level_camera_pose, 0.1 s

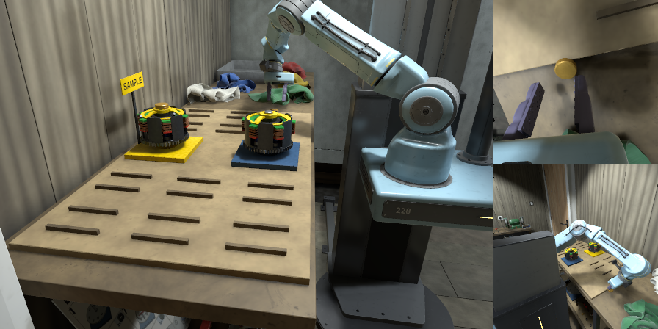R 84 288 1228, -9 89 -45, -98 0 18, 41. Base. Camera 343, 0 41 91, 100 0 0
R521572557491589455402500518041 B500500500

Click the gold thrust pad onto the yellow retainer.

R520575556492590456401500517041
